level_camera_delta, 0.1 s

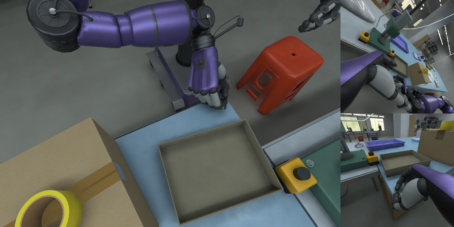R 224 666 384, 53 82 -21, -37 0 -93, 0, tips 30 63 195, 36 100 198, 5 76 130, -17 70 116, -38 68 104. L 412 336 593, -94 17 -30, -34 -35 87, 168, tips 26 18 216, 37 -182 218, 7 -183 219, -22 -184 213, -49 -181 180. Camera 669, -2 90 44, 100 2 0

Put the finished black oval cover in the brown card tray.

R500501500t500502499i499497498m502499494r500500495l501501495 L500500500t500500500
